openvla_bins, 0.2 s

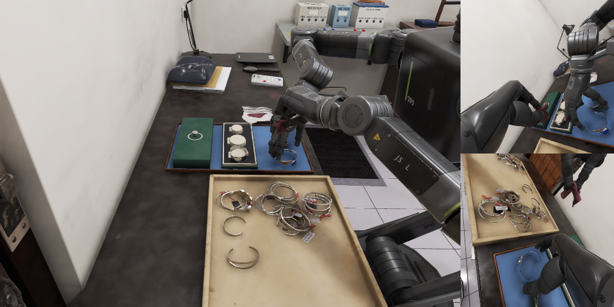R 164 -14 918, -3 83 56, -74 36 -57, 81, tips 15 -1 124, 24 94 126, 7 95 126, -10 40 66, -21 39 59. L 131 -79 749, -35 41 84, 46 86 -23, 0, tips 15 -38 125, 16 -54 126, 6 -45 63, -10 -43 56, -22 -42 51. Base. Camera 543, 2 -83 -55

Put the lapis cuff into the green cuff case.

128 136 133 128 127 127 216 128 128 128 128 128 128 128 128 128 128 128 128 128 128 128 128 128 128 128 128 128 0 128 128 128 128 128 128 128 128 128 128 128 128 128 128 128 128 128 128
